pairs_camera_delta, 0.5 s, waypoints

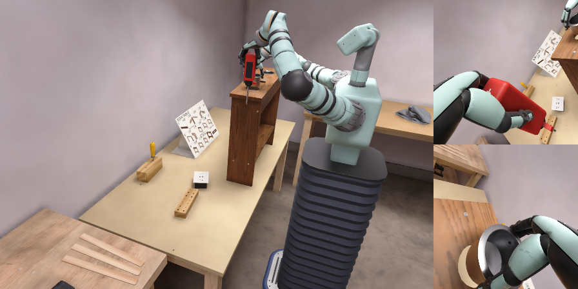R 196 -360 1622, -3 87 49, -98 6 -18, 80, tips 13 -9 103, 18 88 104, 3 78 106. L 128 -312 1200, -5 83 55, 72 41 -55, 32, tips 30 -16 104, 15 -63 105, 3 -58 104. Base. Camera 1787, 4 -88 -47

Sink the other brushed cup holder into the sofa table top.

R: position x=+0 y=+15 z=+6 grip=-15 thumb thumb_x=-3 thumb_y=+8 thumb_z=+1 index index_x=-1 index_y=-13 index_z=+3 middle middle_x=+1 middle_y=-12 middle_z=-1 | L: position x=+1 y=-1 z=+0 grip=-14 thumb thumb_x=-3 thumb_y=-25 thumb_z=-7 index index_x=+1 index_y=+14 index_z=-3 middle middle_x=+0 middle_y=+7 middle_z=-3 | base forward=+0 left=+0 turn_left=+0.0
